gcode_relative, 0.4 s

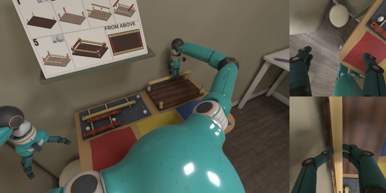R 531 -459 110, 8 -2 -100, -99 15 -8, 17, tips 0 -16 145, 12 17 146, -12 17 146. L 332 329 184, 1 -1 -100, 34 -94 1, 126, tips 0 75 145, 12 -74 147, -12 -74 147. Base. Camera -74 147 719, 61 -38 -69, -55 -84 -3

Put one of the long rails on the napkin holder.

T1 G91 G1 X18.1 Y-3.0 Z-1.9 A0.0 B0.0 C0.0 S1.7
